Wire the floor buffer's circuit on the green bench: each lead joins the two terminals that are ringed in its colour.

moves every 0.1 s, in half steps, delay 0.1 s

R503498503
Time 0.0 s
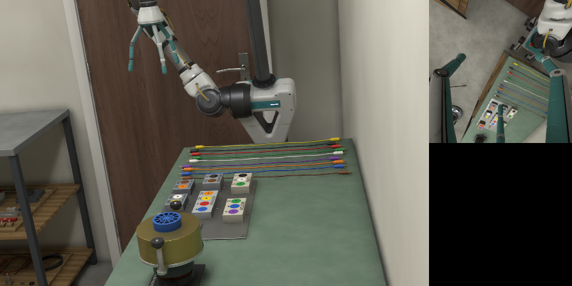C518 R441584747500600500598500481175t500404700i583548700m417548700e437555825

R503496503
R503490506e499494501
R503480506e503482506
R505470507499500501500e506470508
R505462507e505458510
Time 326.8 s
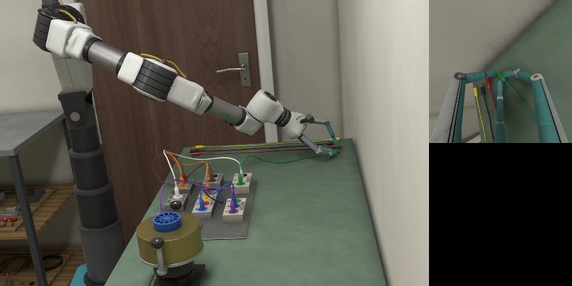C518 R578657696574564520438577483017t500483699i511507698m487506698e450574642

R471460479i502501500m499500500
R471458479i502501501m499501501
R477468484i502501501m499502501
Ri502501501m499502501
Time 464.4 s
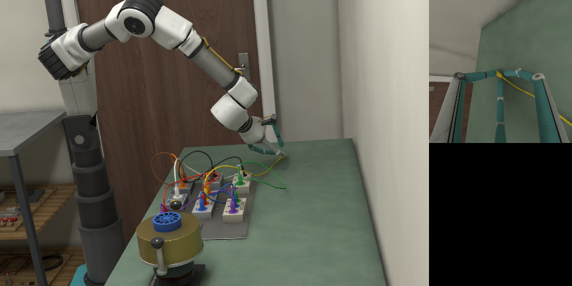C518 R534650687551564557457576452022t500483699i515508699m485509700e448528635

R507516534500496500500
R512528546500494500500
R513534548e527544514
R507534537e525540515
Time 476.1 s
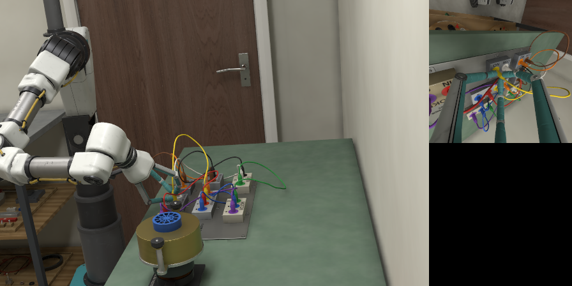C518 R454648617539573556543432559011t500485699i509506698m492505698e343608614

R496500504500512500500
R496498507500512500500
R499498504500508500500
hold
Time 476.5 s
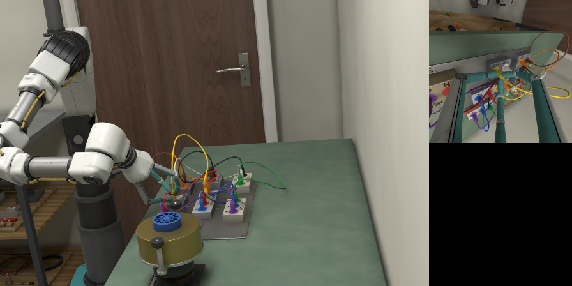C518 R453647617541573555545432557011t500485699i509505698m492505698e343608614

hold
hold
R503494506485500511500t500502500i504502502m496502502
R506488508470500524500t500502499i500500501m501500500
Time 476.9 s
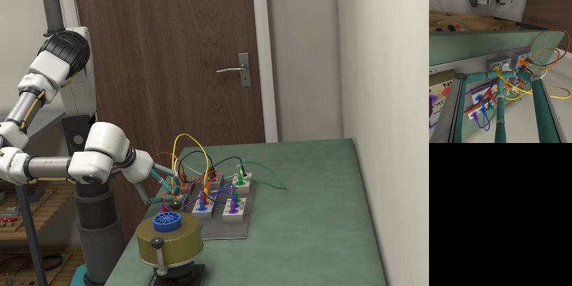C518 R454647617542573554546432557011t500485699i509505698m492505698e342608615

R511484515453498536500t500507498i493496498m507496498e537426445
R515482519445500542500t500511496i485492494m514491494
R515484522440500545500t500511497i484492494m515491494
R515486522440500545500t500495503i502503502m496504502
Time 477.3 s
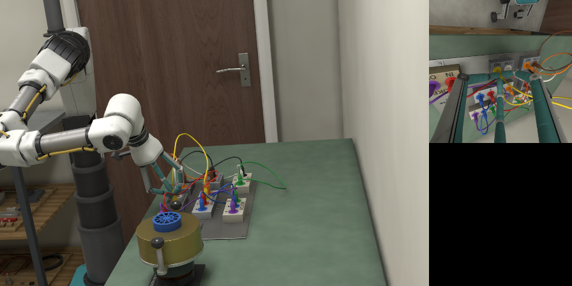C518 R454647618525591533557459571004t500493696i509503698m492502698e347598607

R515490522446500540500t500492504i503505502m495506502
R512492519458500534500t500490503i503505502m495507502
R508494512473500521500t500497501
Rt500501500i501500500m500500501
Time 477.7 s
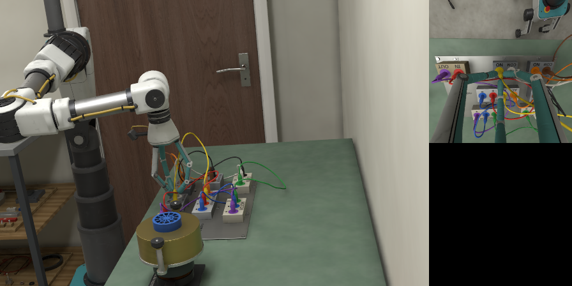C518 R455646619503600504562495578016t500485700i512507700m488508700e364579597

Ri500499500m501498500
hold
hold
hold
Rt500506500i495497500m505497500
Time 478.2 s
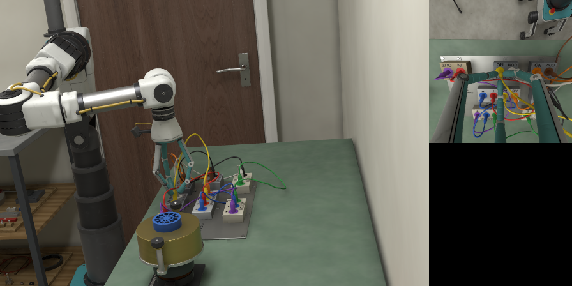C518 R455646619500600500562500578014t500487700i512507700m488507700e369574596

hold
Rt500506500i495497500m505497500
Rt500503499i497498499m503499499
Rt500508497i490494496m509495496
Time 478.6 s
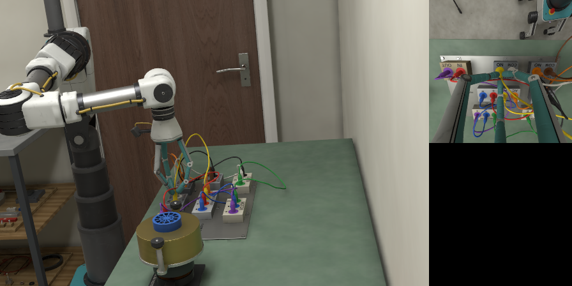C518 R455646619501600500562500578005t500492700i509505700m492504700e369574596

Rt500513494i484491492m515491492
Rt500515493i480489490m518490491
Rt500515494i480489491m518490492
R499498504m518490492
R499500504
hold
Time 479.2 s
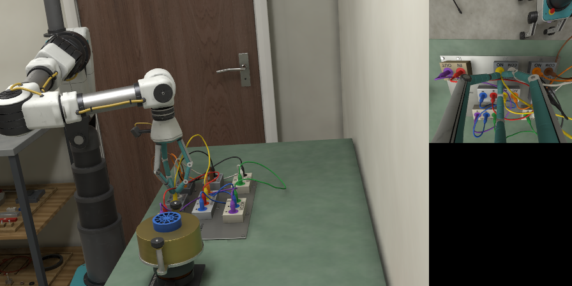C518 R455646619500600500562500578003t500494699i508504700m493504699e369574596

hold
R496504499
R493506496
R490510496
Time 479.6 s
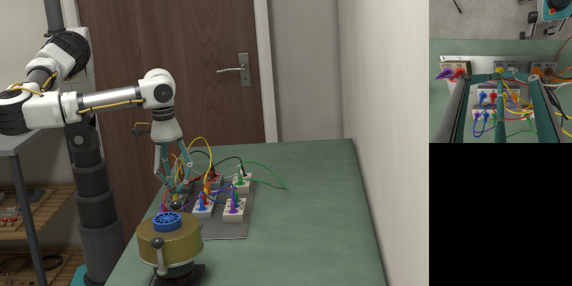C518 R455646619501600500562499578003t500494698i508505700m493504699e369574596

R490516496
R491520498
R494522500
R494518503
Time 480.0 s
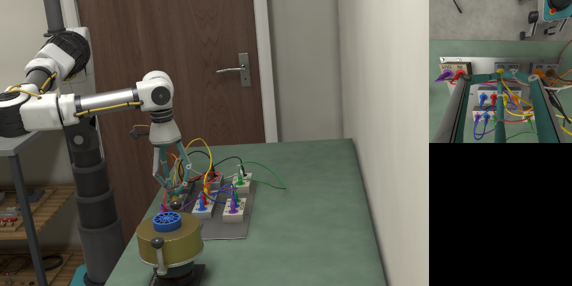C518 R454647618501600500562499578003t500494698i508505700m492503699e368576596

R494518503
R494518503500500503500
hold
hold
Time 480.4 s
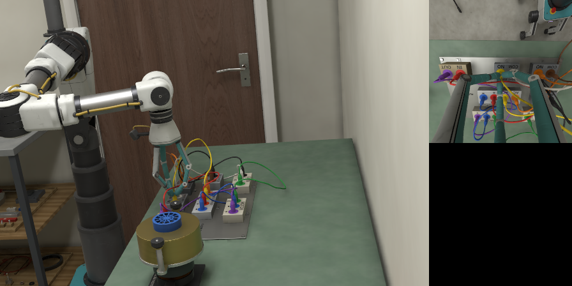C518 R454647618501600500562499578003t500494699i508505699m492503699e367576596

hold
R494518500
R494520500
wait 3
R494512500t500507498i490494497m510495497
R494504500t500499500i500500501m500500501
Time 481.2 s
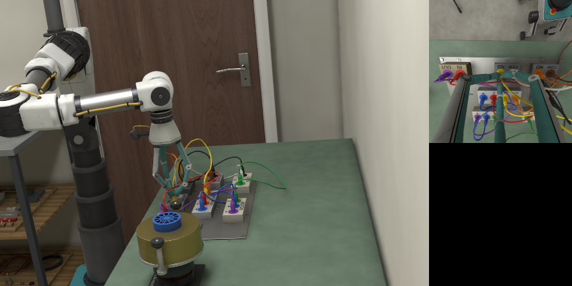C518 R454647618501600500562499578003t500494699i508505699m492503699e368576596

R494500500i501500500m499500500
R496500502t500498500i501500500m499501500
R497496503t500498500i501501499m500501499
R497492503t500497500i502501500m499501500
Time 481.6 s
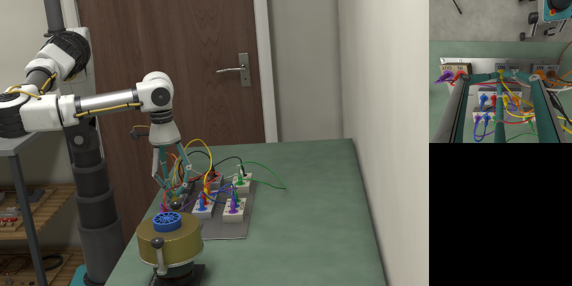C518 R454648618500600500562500578008t500492699i510506700m489504699e367576596

R499478504t500491501i507504500m494505500
R500462503t500485501i511506500m487510500
R503438503t500482501i514508500m485510500
R501416501499500499500t500486500i511506500
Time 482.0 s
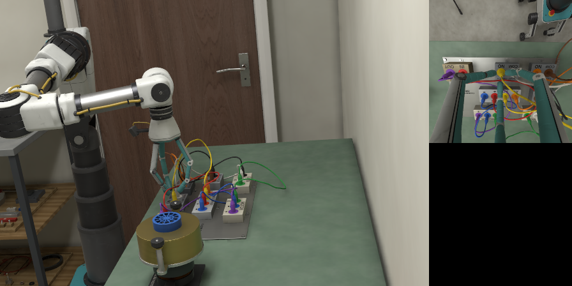C518 R454644618500600500562500578030t500479700i518511700m480511699e368576596

R497390503500500492500e493506502
R493370502501500482500m499501500e476518505
R489366503505500472500
R487372502504498466500
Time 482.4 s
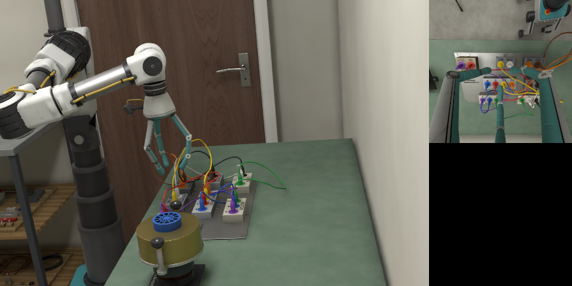C518 R454626618507600501562495578050t500469700i527516700m473515699e367576597

R487390502503498467500
R490408502502496474500e476522508
R493430502502498483500e482500502
R496450502501498490500e487490499
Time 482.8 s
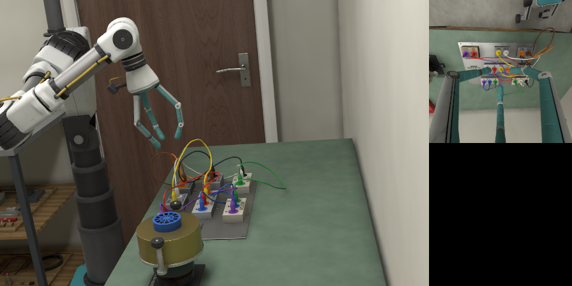C518 R454608618524597503559483579050t500469700i527516700m473515699e362582598

R497470503
R497486503500500497500
hold
hold
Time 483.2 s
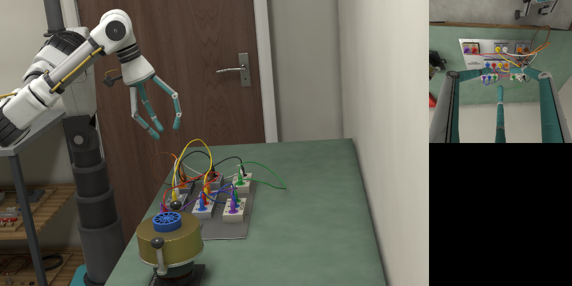C518 R454603618527596504558481579050t500469700i527516700m473515699e361581598

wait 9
R500496503
hold
hold
hold
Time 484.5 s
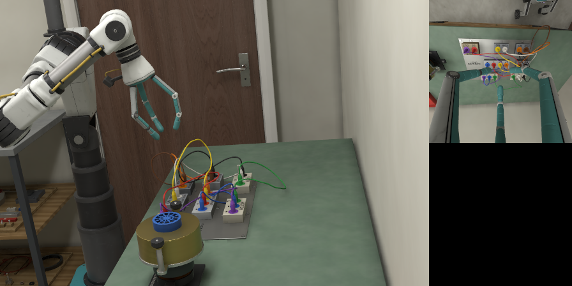C518 R454603618528596504558480579050t500469700i527516700m473515699e361581598

done
